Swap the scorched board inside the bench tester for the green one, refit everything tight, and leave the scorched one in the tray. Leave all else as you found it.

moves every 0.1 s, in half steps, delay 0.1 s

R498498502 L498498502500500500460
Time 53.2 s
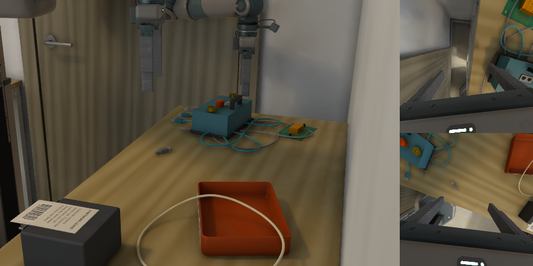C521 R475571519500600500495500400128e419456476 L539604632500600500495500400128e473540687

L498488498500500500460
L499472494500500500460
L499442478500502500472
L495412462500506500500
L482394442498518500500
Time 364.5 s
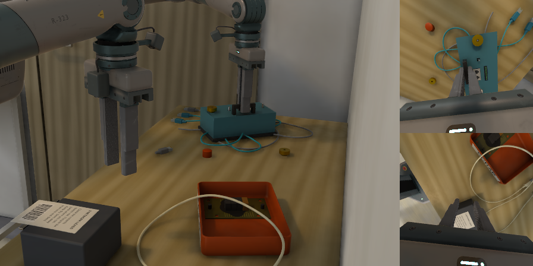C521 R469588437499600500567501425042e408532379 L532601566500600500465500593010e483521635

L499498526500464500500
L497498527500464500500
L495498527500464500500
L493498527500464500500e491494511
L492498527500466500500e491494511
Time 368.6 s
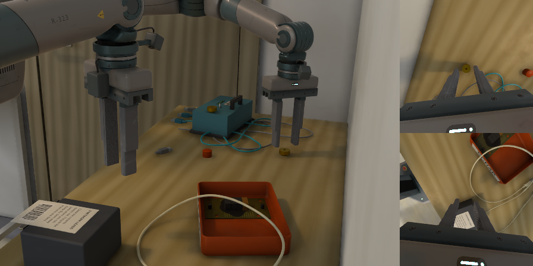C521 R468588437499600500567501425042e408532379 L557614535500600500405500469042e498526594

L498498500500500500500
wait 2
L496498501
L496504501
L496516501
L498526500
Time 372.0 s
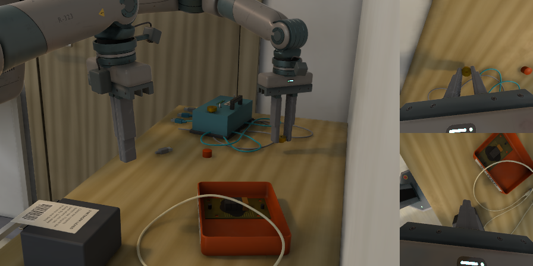C521 R471588450509600505565498424000e412533381 L554611542501600500408501461025e496525600

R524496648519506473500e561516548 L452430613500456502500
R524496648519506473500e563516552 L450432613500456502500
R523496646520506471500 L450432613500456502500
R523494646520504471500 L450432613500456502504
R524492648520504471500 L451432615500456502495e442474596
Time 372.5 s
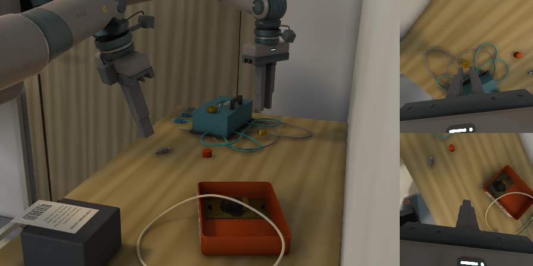C521 R476587481528594517561496421000e424536391 L544597565501600499425500434019e487516625

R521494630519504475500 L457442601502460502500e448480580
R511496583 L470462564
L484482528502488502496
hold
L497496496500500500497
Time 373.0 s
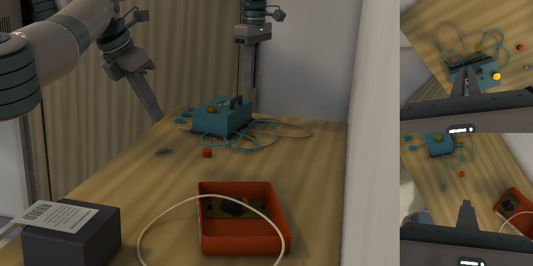C521 R480586502540588524559495419000e434541403 L538588581500600500440500420009e477513641

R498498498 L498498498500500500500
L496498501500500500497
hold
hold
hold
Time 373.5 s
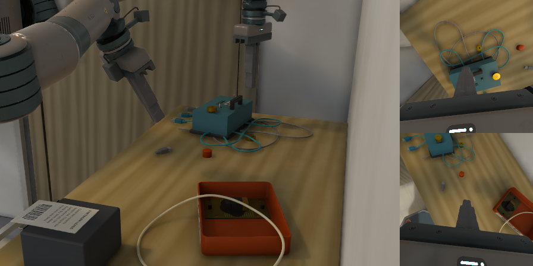C521 R480586502541588525559496419000e434541403 L538588581500600500440500420000e477513641

L496500482500492500540
L494506467500484500540
L492512441500472500535
L489518419500464500500
L487522405500458500500e536490435
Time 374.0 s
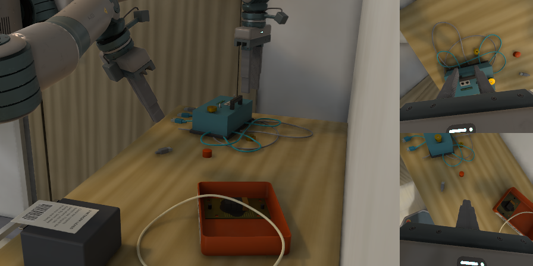C521 R480586501541588525559496419000e434541403 L537590575500600500449500414044e479513638

L487522403500456500500
L489518417500462500500
L490512437500464500500
L493506463500450498500
L496502482500428498500
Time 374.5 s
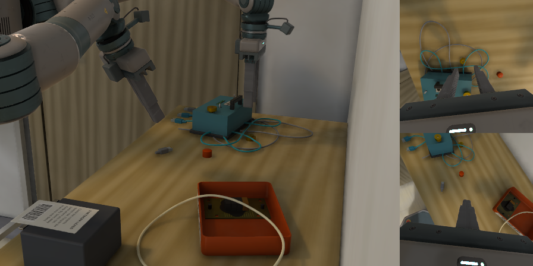C521 R480586501541588525559496419000e434541403 L536594558500600500476500403044e486511626

L497498494500410500500e503492490
L498498498500402500500
L498498498500400500500
L496500499500404498500e501488490
L498504502507426493500
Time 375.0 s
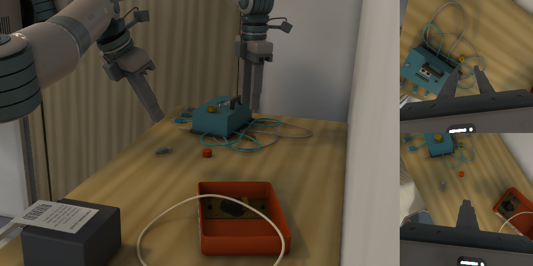C521 R480586501541588525559496419000e434541403 L536595556500600500540501408044e486510624

L501510506519450487500
L501518508528468482500e516494455
L503520508532476480500e522506451
L503522508533478477500e523510446
L503522510533478475500e525516442
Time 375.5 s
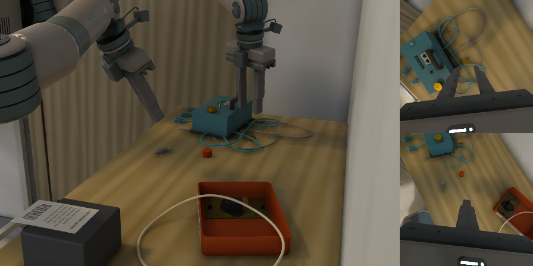C521 R480586501541588525559496419000e434541403 L536598558508598516568506427044e488507618

L503522510533478473500e525522442
L501522508533478473500
L503520508531478474500
L501520508531480472500
L501520508530480470500e521526429
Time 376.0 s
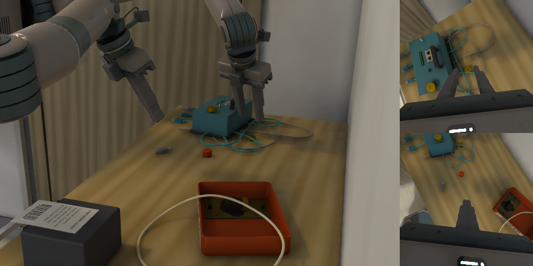C521 R480586501541588525559496419000e434541403 L537603560521589541581508441044e492510606

L501518508530482470500e521542433
L501516508528482470500
L501514506525484473500
L501510504515490480500
hold
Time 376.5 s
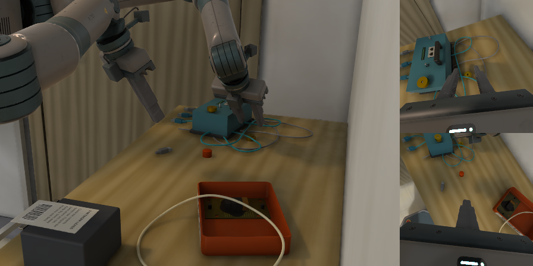C521 R480586501541588525559496419000e434541403 L538607561531573561589501454044e496516593

hold
L496498501502500500500
hold
L498498498
hold
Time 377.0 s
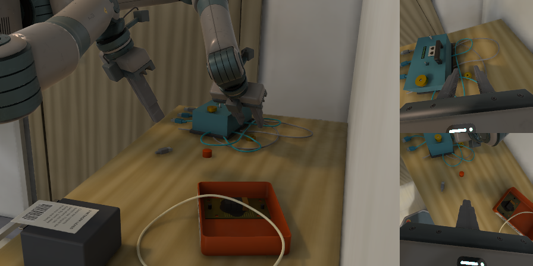C521 R480586501541588525559496419000e434541403 L538608562532570563589500455044e497517590

L498502500
L498514500
L498528502
L498544502
L498546502
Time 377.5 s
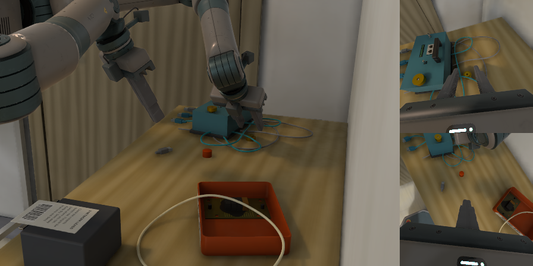C521 R480586501541588525559496419000e434541403 L538611562532570563589500455044e497519590

L498540500
L498524500
hold
hold
hold
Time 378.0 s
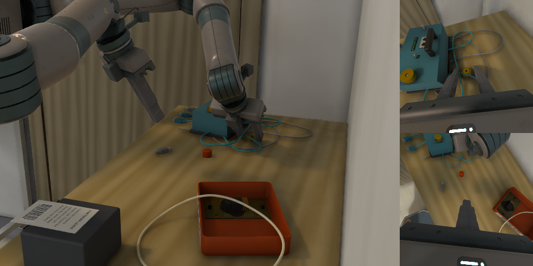C521 R480586501541588525559496419000e434541403 L538618562532570563589500455044e498524589

L498498500500500500495
hold
L498498500500500500495
L498498498500500500495
L498498498500500500495
L498498500500500500495
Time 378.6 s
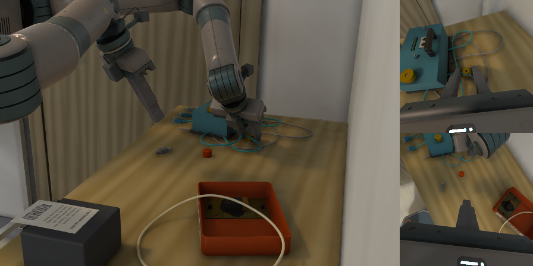C521 R480586501541588525559496419000e434541403 L538618562532570563589500455034e498524589

L498498500500500500495
L498496500500500500495
L498496500500500500495
L498496500500500500495
hold
